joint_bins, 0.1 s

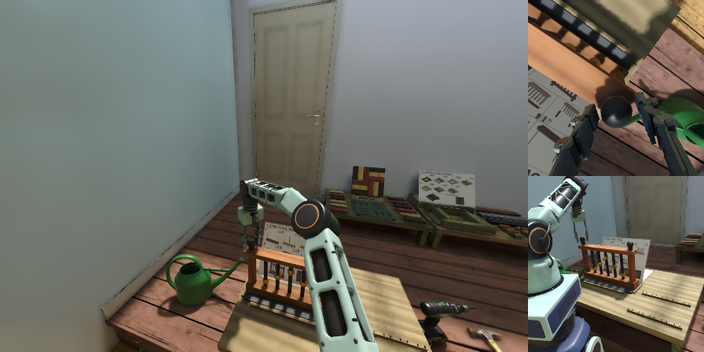R joints 12 63 53 54 -46 81 3, 676 105 500, 0 0 -100, -44 90 0, 52. Torso joints 459. Base. Camera 12 124 1066, 93 -11 -34, -12 -99 0

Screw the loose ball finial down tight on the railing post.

129 129 132 128 125 129 89 96 128 128 128 128
